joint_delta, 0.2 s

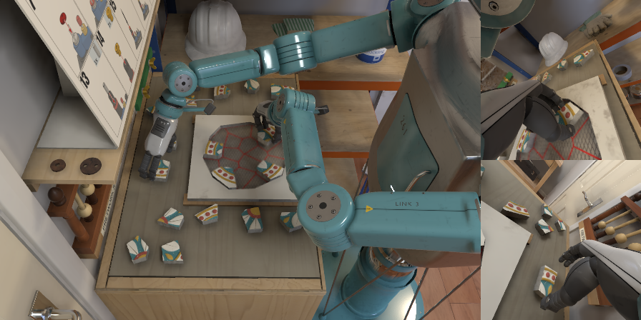R joints 68 11 -47 44 66 -60 -53, 660 -114 61, 17 -8 -98, 42 91 0, 78, tips 15 0 124, 21 93 126, 4 93 125. L joints 71 -9 -90 82 46 -58 33, 379 -212 55, 0 0 -100, -47 88 0, 35, tips 15 -21 124, 21 -70 125, 4 -71 126. Torso joints 362. Base. Camera 486 497 842, -3 -62 -79, -100 3 1

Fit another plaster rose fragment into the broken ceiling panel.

R500500500500500500500499t500499500i500500500m500500500 L488499493492489510499485t501493498i500505499m500504499 B500500500
